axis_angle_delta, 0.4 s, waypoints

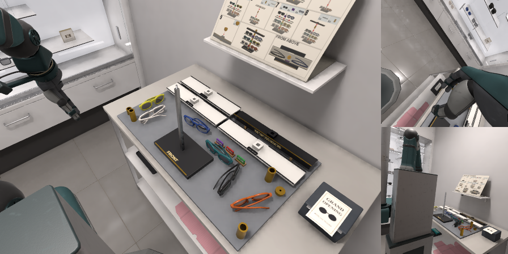R 313 -208 295, -41 -18 -90, 91 -5 -41, 46, tips 15 16 124, 21 77 125, 4 77 125. Base. Camera -271 -159 712, 54 -44 -71, -66 -75 -3

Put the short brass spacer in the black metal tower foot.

position: 0.3 0.0 -0.1; rotation: 0.27 0.95 0.19 0.2; gripper: 4.6; thumb: 0.0 0.0 0.0; index: 0.0 0.0 0.0; middle: 0.0 0.1 0.0
base: 8.2 0.0 -0.1
